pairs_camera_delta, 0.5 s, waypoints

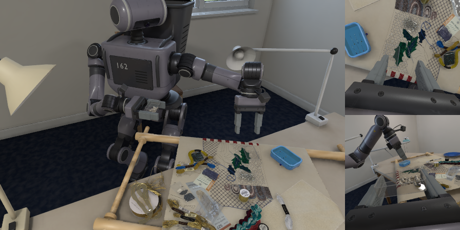R -52 -17 840, 96 15 -22, -27 54 -80, 75. L 269 53 784, -1 97 24, -100 -1 3, 60. Camera 628, 0 -83 -55

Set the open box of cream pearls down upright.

R: position x=+0 y=+0 z=+0 rotation rx=+0.0 ry=+0.0 rz=+0.1 grip=-10 | L: position x=-114 y=-60 z=-4 rotation rx=-0.2 ry=+4.0 rz=+2.9
